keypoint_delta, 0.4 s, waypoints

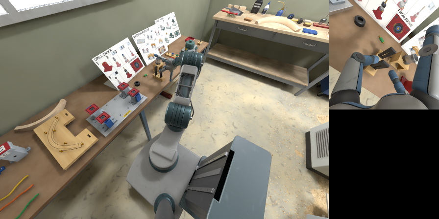R -19 596 853, -62 64 44, 58 0 82, 43, tips 0 -31 158, 125 0 138, 0 31 158, -124 0 138. Base. Head -55 55. Camera 1545, 0 82 57, 100 0 0

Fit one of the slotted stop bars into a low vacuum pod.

R490511507497500498503500505t500500500i500500500m500501500r500500500 B500500501
